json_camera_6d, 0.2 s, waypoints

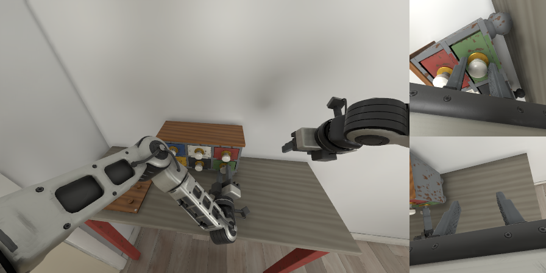R 282 40 420, 7 30 95, 99 7 -9, 62. L 77 137 554, 12 -61 78, -63 56 54, 36. Base. Camera 527, 0 -79 -62
{"right": {"position": [0.282, 0.040, 0.420], "rotation": [0.092, -0.951, 0.296, 0.994, 0.068, -0.091], "gripper": 0.062}, "left": {"position": [0.077, 0.137, 0.554], "rotation": [0.764, 0.562, 0.318, -0.633, 0.557, 0.538], "gripper": 0.036}, "base": [0.000, 0.000, 0.000]}

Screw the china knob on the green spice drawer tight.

{"right": {"position": [0.282, 0.041, 0.420], "rotation": [0.092, -0.951, 0.296, 0.994, 0.068, -0.091], "gripper": 0.062}, "left": {"position": [0.078, 0.137, 0.554], "rotation": [0.926, 0.355, 0.128, -0.356, 0.709, 0.609], "gripper": 0.043}, "base": [0.000, 0.000, 0.000]}
